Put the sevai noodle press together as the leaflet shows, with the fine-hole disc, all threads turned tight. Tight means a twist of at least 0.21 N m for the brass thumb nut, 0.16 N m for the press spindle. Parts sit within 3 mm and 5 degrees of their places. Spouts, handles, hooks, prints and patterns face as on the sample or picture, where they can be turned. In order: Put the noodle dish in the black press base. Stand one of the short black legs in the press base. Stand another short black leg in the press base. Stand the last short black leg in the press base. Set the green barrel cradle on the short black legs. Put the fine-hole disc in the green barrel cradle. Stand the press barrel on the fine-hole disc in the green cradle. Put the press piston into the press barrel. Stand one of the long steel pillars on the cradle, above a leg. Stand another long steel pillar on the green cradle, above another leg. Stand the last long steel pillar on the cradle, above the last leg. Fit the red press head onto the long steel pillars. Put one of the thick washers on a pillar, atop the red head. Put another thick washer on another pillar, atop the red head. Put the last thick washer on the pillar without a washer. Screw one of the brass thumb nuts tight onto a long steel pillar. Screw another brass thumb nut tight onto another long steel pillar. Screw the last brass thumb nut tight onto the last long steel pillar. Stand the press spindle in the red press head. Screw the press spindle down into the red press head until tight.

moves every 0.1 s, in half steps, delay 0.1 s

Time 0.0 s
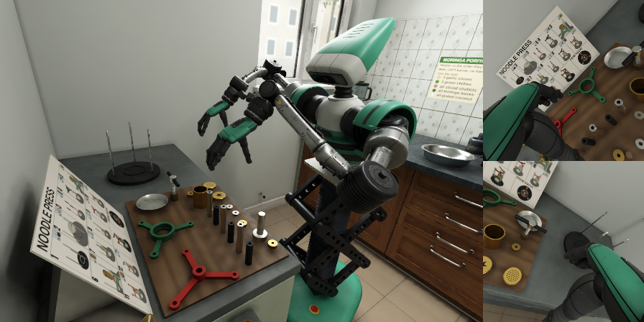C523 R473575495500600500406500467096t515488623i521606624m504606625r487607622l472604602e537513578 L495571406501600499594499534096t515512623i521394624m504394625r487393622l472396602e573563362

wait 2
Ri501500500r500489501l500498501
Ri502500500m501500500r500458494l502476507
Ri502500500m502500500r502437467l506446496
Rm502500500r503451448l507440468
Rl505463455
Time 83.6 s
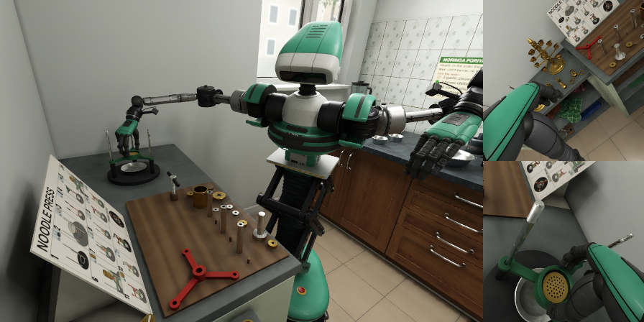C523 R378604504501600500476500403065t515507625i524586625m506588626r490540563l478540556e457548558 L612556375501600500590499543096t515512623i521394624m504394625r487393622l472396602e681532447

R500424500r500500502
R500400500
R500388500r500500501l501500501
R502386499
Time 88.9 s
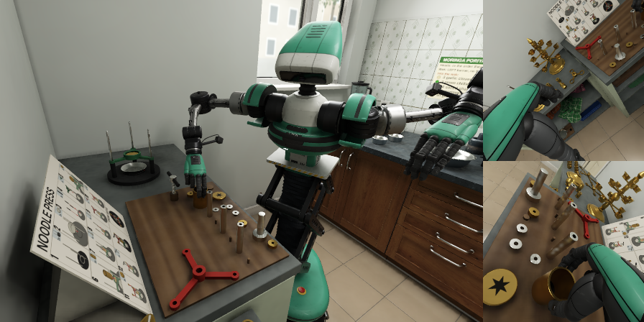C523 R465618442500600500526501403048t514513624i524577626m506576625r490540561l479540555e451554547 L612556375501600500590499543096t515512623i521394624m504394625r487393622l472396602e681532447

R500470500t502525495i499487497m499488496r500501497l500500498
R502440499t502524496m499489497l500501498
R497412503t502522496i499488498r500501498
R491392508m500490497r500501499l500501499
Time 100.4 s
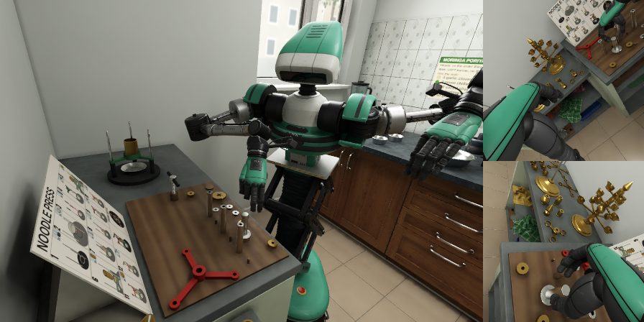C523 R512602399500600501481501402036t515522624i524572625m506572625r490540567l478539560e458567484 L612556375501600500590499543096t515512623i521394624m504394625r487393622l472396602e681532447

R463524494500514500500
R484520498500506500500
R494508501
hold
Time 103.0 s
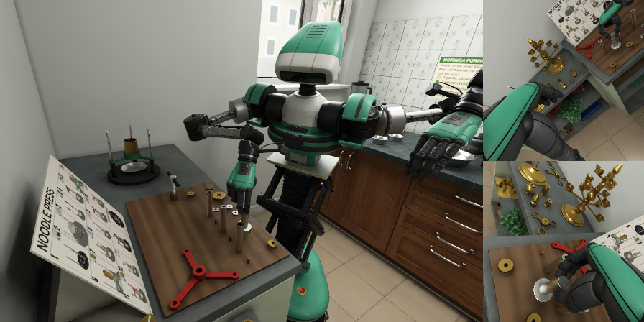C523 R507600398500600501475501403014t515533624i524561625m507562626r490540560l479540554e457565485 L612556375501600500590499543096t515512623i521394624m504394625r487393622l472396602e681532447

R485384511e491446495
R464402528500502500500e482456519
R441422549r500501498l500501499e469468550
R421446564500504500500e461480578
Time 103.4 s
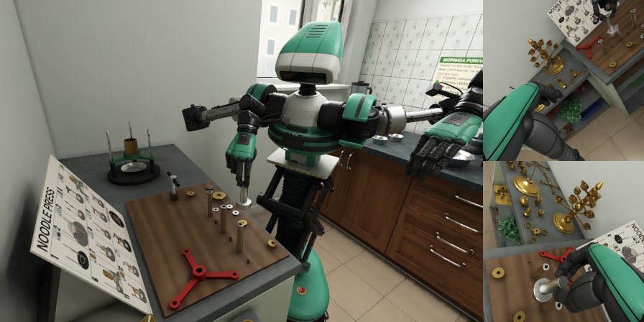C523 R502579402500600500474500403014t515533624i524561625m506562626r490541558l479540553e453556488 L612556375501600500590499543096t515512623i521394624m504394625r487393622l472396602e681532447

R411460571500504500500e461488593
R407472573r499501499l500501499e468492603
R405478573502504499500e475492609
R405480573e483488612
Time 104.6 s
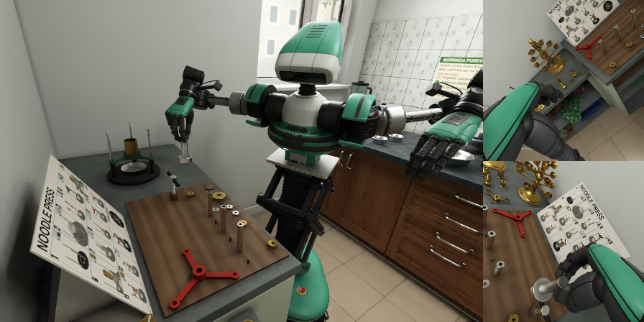C523 R450565444500600500467500406014t515533624i524561625m506562626r490542556l478542551e451548546 L612556375501600500590499543096t515512623i521394624m504394625r487393622l472396602e681532447

R407480573501504502500
R407480573501504502500
R407480573500504500500
R408480574500504500500
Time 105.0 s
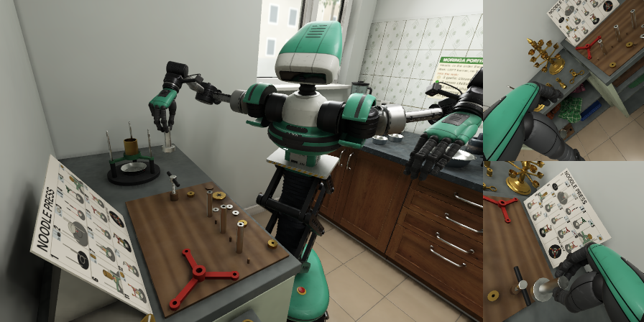C523 R431562459500600500465500406014t515533624i524561625m506562626r490542556l478542551e457544558 L612556375501600500590499543096t515512623i521394624m504394625r487393622l472396602e681532447

R408480574500504500500
R408480574501504502500
R407480573501504502500
R407480573
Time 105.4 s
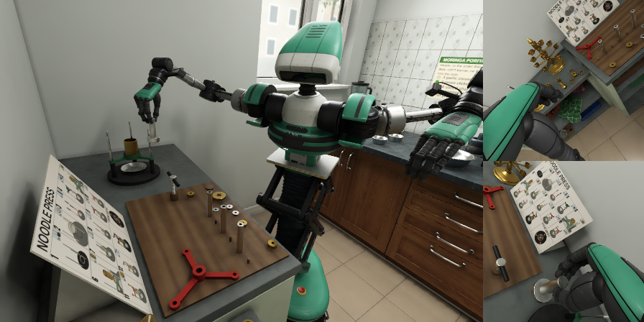C523 R410558476500600500462500408014t515533624i524561625m506562626r490542556l478542551e461541564 L612556375501600500590499543096t515512623i521394624m504394625r487393622l472396602e681532447

R407480573500504500500
R407482573
R407484573501504502500
R414492569501504502500
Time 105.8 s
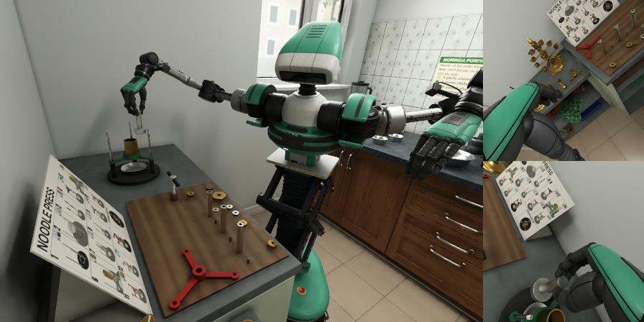C523 R392555492500600500460500408014t515533624i524561625m506562626r490542556l478542551e458543560 L612556375501600500590499543096t515512623i521394624m504394625r487393622l472396602e681532447

R422504562
R443520544502502499500
R472534521
R493532505
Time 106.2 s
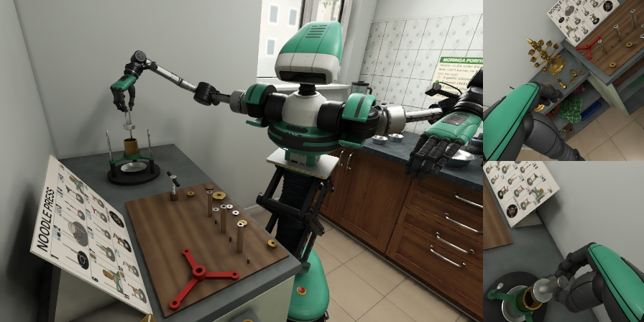C523 R378558503501600500458500409014t515533624i524561625m506562626r490542556l478542551e455545555 L611556375501600500590499543096t515512623i521394624m504394625r487393622l472396602e681532447

R503516501
hold
hold
hold
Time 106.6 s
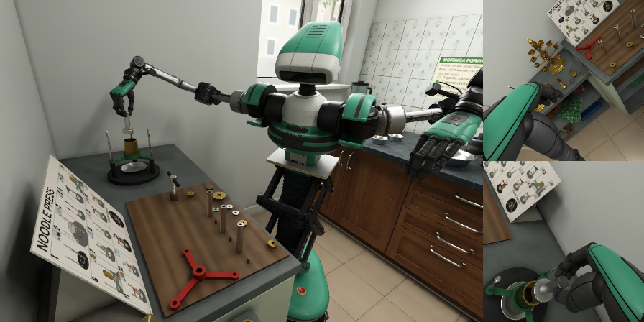C523 R378562503501600501458501409014t515533624i524561625m506562626r490542556l478542551e456544556 L612556375501600500590499543096t515512623i521394624m504394625r487393622l472396602e681532447

hold
hold
hold
R504494498
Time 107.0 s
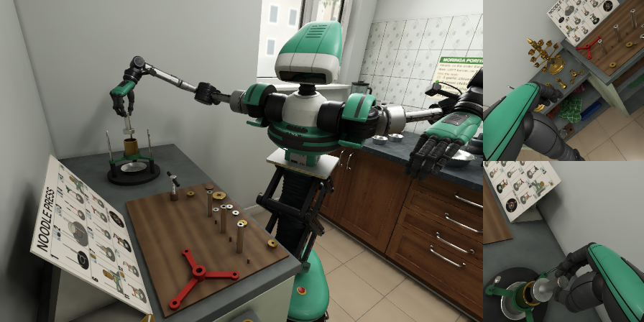C523 R378562503501600501458501409014t515533624i524561625m506562626r490542556l478542551e456544556 L612556375501600500590499543096t515512623i521394624m504394625r487393622l472396602e681532447

hold
hold
hold
R503512501
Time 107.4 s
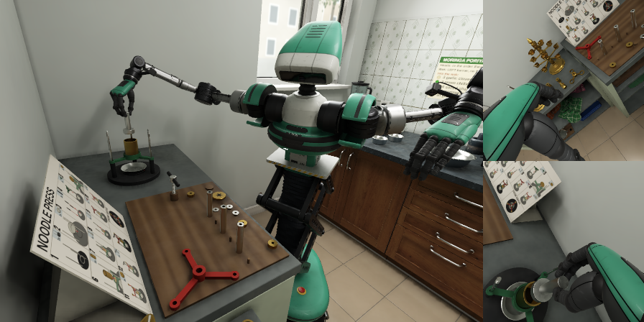C523 R378562503501600501458501409014t515533624i524561625m506562626r490542556l478542551e456544556 L612556375501600500590499543096t515512623i521394624m504394625r487393622l472396602e681532447

R503528501
R503534501
R502526499
R502516499
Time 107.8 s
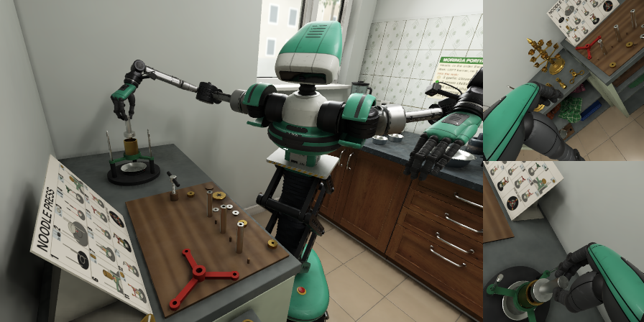C523 R378567503500600501458501409014t515533624i524561625m506562626r490542556l478542551e457543559 L612556375501600500590499543096t515512623i521394624m504394625r487393622l472396602e681532447

R502510499
R502504499
R502502499
R500504500
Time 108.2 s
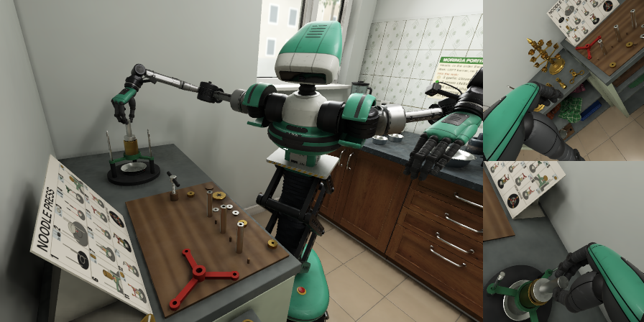C523 R378570503500600501458501409014t515533624i524561625m506562626r490542556l478542551e458543560 L612556375501600500590499543096t515512623i521394624m504394625r487393622l472396602e681532447

R501504502
R503502501
R502498499
R502496499
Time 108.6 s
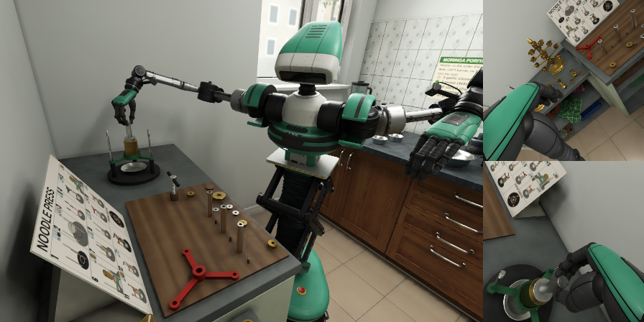C523 R378571503500600501458501409014t515533624i524561625m506562626r490542556l478542551e458543560 L611556375501600500590499543096t515512623i521394624m504394625r487393622l472396602e681532447

hold
hold
R503512501e502504506
R503532501e507504510
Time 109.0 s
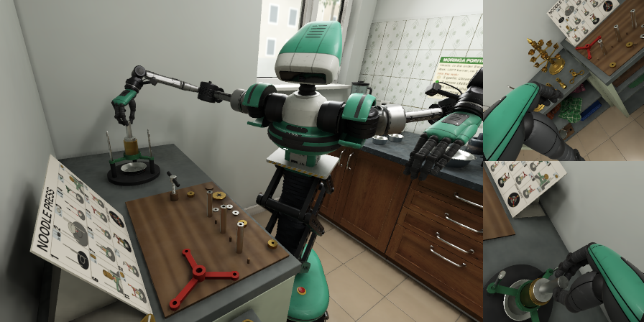C523 R378571503500600501458501409014t515533624i524561625m506562626r490542556l478542551e458543560 L612556375501600500590499543096t515512623i521394624m504394625r487393622l472396602e681532447

R503554501
R501562502
R501558502t503521492r500501500
R502542499t502516495i499492498m499491496
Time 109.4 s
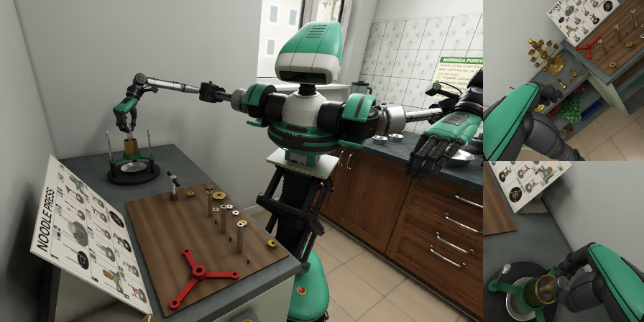C523 R378583503500600501458501409014t515533624i524561625m506562626r490542556l478542551e460543562 L612556375501600500590499543096t515512623i521394624m504394625r487393622l472396602e681532447

R502522499t501506499i500497500m500497499r500500499
R503508501t500499500i500501500m500501500r500499500
Rt500499500
R500500500t500499500i499502500m500502500
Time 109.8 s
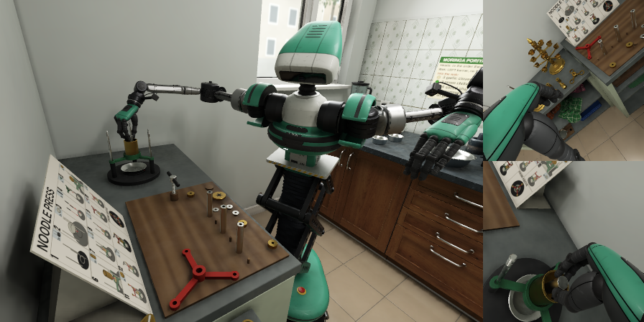C523 R378587504500600501458501409017t516531625i524562626m506563626r490542556l478541551e460543563 L612556375501600500590499543096t515512623i521394624m504394625r487393622l472396602e681532447

Rt500498500i500502500m500502500
Rt500495500i500506500m500506500r500500501l500499501
Rt499494500r500499504
Rl501498505
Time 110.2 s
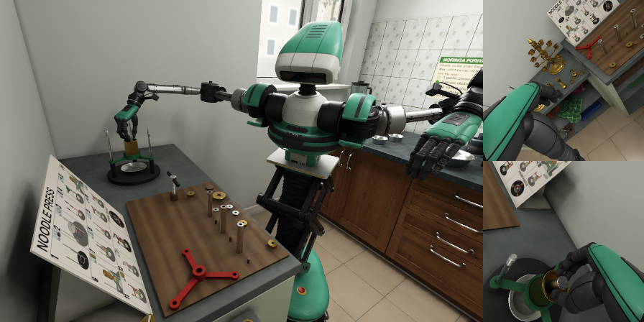C523 R378587503500600501458501409025t516527625i524567626m506567626r490542557l478541551e460543563 L612556375501600500590499543096t515512623i521394624m504394625r487393622l472396602e681532447

Rt500498500r500499507l501499504
R502496499i500501500
R500476500t500499500i500501500m500501500r500500504l500500502
R502450499r500500502
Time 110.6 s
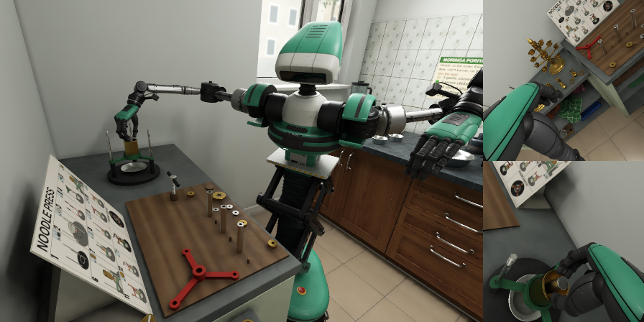C523 R378587503500600501458501409031t515524625i524569626m506570626r490540564l478540556e460543563 L612556375501600500590499543096t515512623i521394624m504394625r487393622l472396602e681532447

R511422491r500500502l500500502
R527406477
R551420456l501500502
R572446439
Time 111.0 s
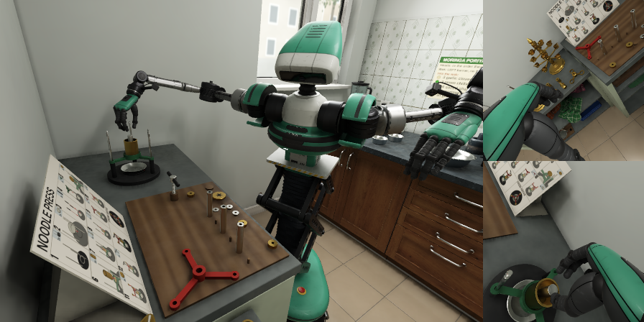C523 R381571500500600501458500409032t515523625i524570626m506570626r490540566l478539558e460542562 L612556375501600500590499543096t515512623i521394624m504394625r487393622l472396602e681532447

R587482428500500500500
R589506425
R593524423
R591528422
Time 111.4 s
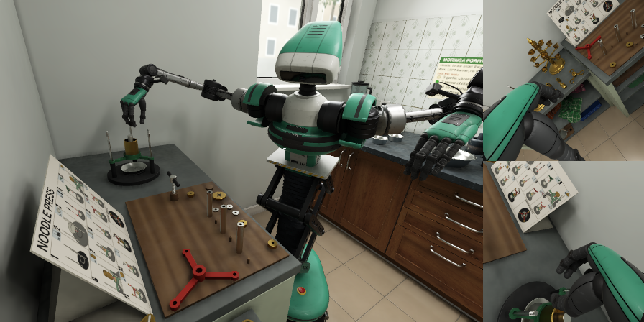C523 R396568488499600501458501409032t515523625i524570626m506570626r490540566l479539559e462540566 L612556375501600500590499543096t515512623i521394624m504394625r487393622l472396602e681532447

R591530424
R591530422
R591528422
R589528423
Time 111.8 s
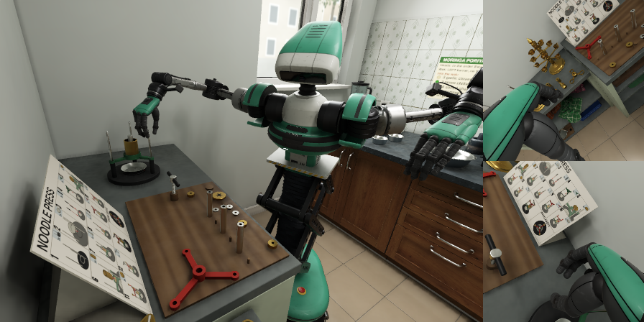C523 R416574470500600501458500409032t515523625i524570626m506570626r490540566l479539559e462540565 L612556375501600500590499543096t515512623i521394624m504394625r487393622l472396602e681532447

R589528425
R589528425
R591528424
R591528422
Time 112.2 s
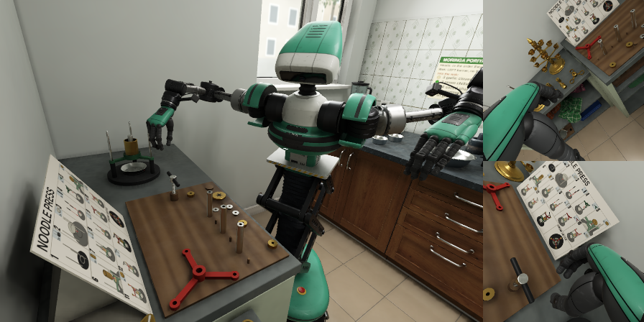C523 R434580454500600501458501409032t515523625i524570626m506570626r490540566l479539559e456545557 L612556375501600500590499543096t515512623i521394624m504394625r487393622l472396602e681532447

R591528422
R589528423e466542417
R589528425
R591528424
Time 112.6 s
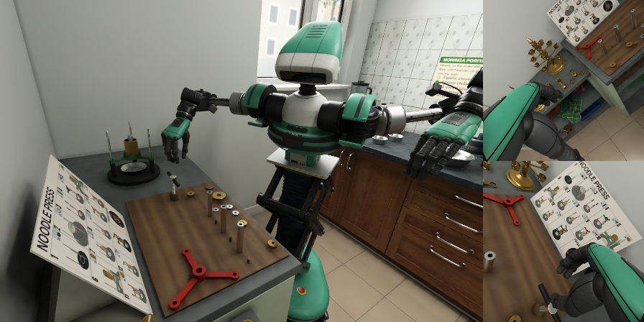C523 R449585440500600501458501409032t515523625i524570626m506570626r490540566l479539559e450552545 L612556375501600500590499543096t515512623i521394624m504394625r487393622l472396602e681532447

R591530424
R591528422
R589528423
R589530425e513532388
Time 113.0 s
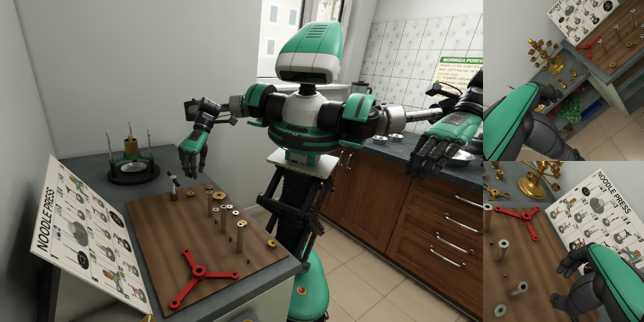C523 R470592422500600501458501409032t515523625i524570626m506570626r490540566l479539559e447563518 L612556375501600500590499543096t515512623i521394624m504394625r487393622l472396602e681532447

R588532425e520528394
R581536430e527526401
R564538446
R542532467
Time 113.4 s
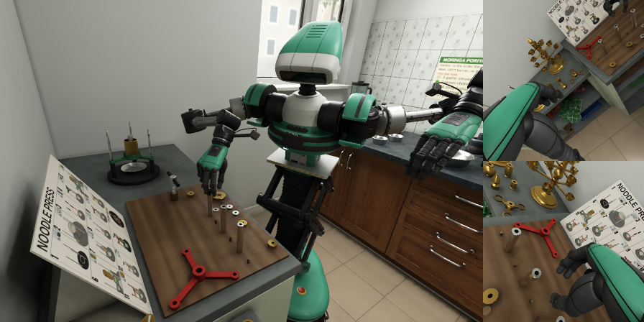C523 R486599407499600502458501409032t515523625i524570626m506570626r490540566l479539559e452569498 L612556375501600500590499543096t515512623i521394624m504394625r487393622l472396602e681532447

R520520485
hold
hold
hold
